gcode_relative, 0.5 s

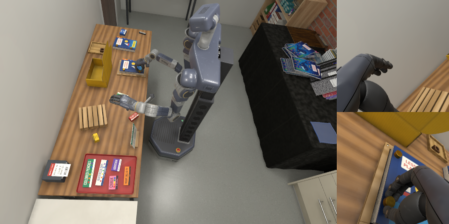R 453 -254 54, -1 1 -100, 100 -2 -1, 14, tips 15 32 124, 24 60 125, 6 61 125, -10 43 56, -22 41 51. L 439 299 329, 56 -14 -82, -80 20 -57, 96, tips 15 12 123, 21 -106 124, 4 -106 125, -13 -107 122, -28 -104 102. Base. Camera 182 912 1322, -4 -53 -85, -98 -16 14

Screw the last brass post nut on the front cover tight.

T1 G91 G1 X0.0 Y-0.2 Z0.7 A-0.6 B0.0 C-47.7 S0.2
